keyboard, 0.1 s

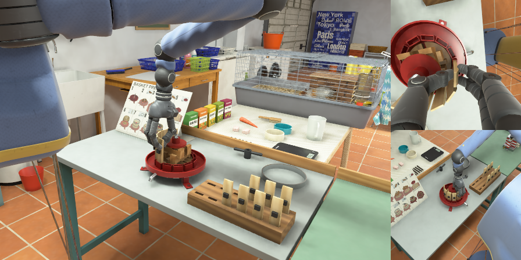R -120 466 1109, -6 100 -5, -78 -8 -62, 3, tips 0 -14 175, 15 12 178, -15 12 177. Base. Camera 1415, 1 34 94, 100 -4 0

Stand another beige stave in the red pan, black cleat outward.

> a1 r1 x3 thumb 0 -13 7 index 0 10 5 middle 0 9 5
